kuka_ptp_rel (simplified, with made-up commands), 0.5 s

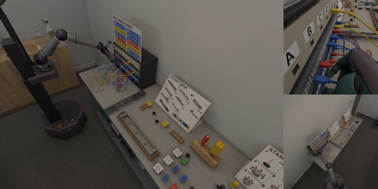R joints 27 50 19 71 103 -40 -40, 738 -274 941, 60 -3 -80, -4 -100 0, 11, tips 15 28 124, 15 65 125, 7 43 71, -10 40 65, -21 39 58. Torso joints 623. Base. Camera 158 -1589 1842, 40 59 -70, 84 -55 2

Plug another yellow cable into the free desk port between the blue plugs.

PTP_REL {A1 -0.76, A2 -6.81, A3 -1.93, A4 6.61, A5 2.74, A6 -3.92, A7 4.13}
GRIP(11.2)
SET_thumb({thumb_x 0.0, thumb_y 1.3, thumb_z -0.1})
SET_index({index_x 0.4, index_y -1.1, index_z 0.1})
SET_middle({middle_x -0.4, middle_y -0.1, middle_z 2.4})
SET_ring({ring_x 0.0, ring_y 0.0, ring_z 0.9})
SET_base({forward -0.1, left 0.0, turn_left -0.05})
